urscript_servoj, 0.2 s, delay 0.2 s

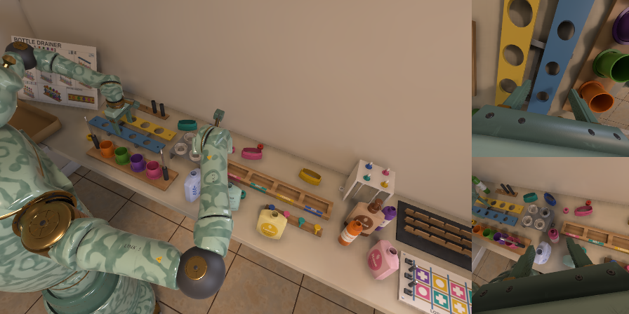R joints 109 70 -88 114 -100 71 -20, 508 -251 288, 45 46 -77, 71 -70 0, 61. L joints 110 47 -121 103 -109 80 -38, 478 256 81, 1 1 -100, -94 -35 -2, 74. Torso joints 341. Base. Camera 80 -655 902, 55 39 -74, 65 -76 8
servoj([1.9087, 1.2216, -1.5435, 1.9887, -1.7440, 1.2394, -0.3502]) # right
rq_move(112) # right
servoj([1.9148, 0.8162, -2.1052, 1.8053, -1.9099, 1.3887, -0.6713]) # left
rq_move(83) # left
set_torso([0.341])
set_base([0.000, 0.000, 0.0000])

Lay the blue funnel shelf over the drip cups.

servoj([1.9040, 0.8388, -2.1198, 1.7768, -1.8923, 1.3707, -0.8068]) # left
set_base([0.000, 0.000, -0.0002])
